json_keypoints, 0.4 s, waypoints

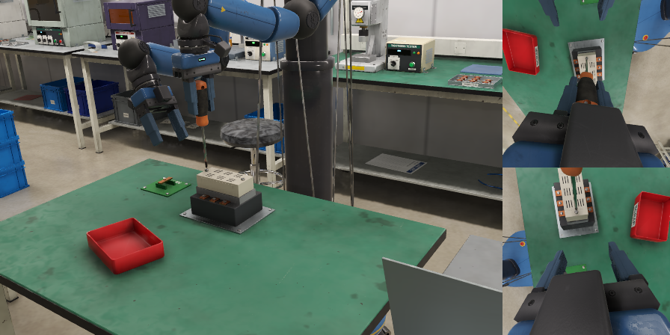R 516 -235 166, 32 45 -83, 92 -37 15, 76. L 555 -134 251, 1 2 -100, -78 63 1, 32. Base. Camera 1668 281 560, -90 -25 -36, -25 97 -5
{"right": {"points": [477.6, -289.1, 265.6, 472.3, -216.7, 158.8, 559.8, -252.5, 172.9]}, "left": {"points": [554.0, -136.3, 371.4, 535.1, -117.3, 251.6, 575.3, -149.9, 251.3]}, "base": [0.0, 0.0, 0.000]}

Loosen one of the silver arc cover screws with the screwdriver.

{"right": {"points": [477.5, -289.1, 265.8, 472.2, -216.5, 159.1, 559.7, -252.5, 173.1]}, "left": {"points": [551.4, -134.9, 364.7, 550.4, -124.1, 244.8, 558.8, -142.6, 244.7]}, "base": [0.1, 0.0, 0.000]}
